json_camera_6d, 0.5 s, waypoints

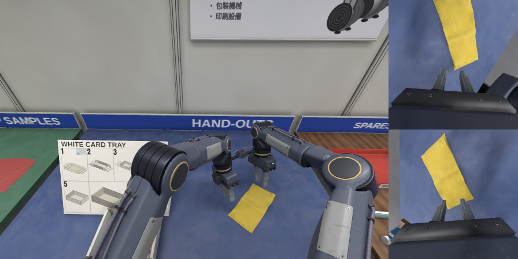R 282 217 766, 8 95 29, -39 -24 89, 34. L 135 258 711, 22 92 33, 39 23 -89, 31. Base. Camera 1512, 0 -79 -61
{"right": {"position": [0.282, 0.217, 0.766], "rotation": [-0.917, 0.184, -0.353, -0.390, -0.236, 0.890], "gripper": 0.034}, "left": {"position": [0.135, 0.258, 0.711], "rotation": [0.895, -0.323, 0.309, 0.391, 0.228, -0.892], "gripper": 0.031}, "base": [0.000, 0.000, 0.000]}

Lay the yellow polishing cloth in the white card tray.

{"right": {"position": [0.287, 0.237, 0.739], "rotation": [-0.986, -0.052, -0.156, -0.127, -0.366, 0.922], "gripper": 0.034}, "left": {"position": [0.150, 0.249, 0.724], "rotation": [0.975, -0.214, 0.054, 0.130, 0.361, -0.923], "gripper": 0.036}, "base": [0.000, 0.000, 0.000]}
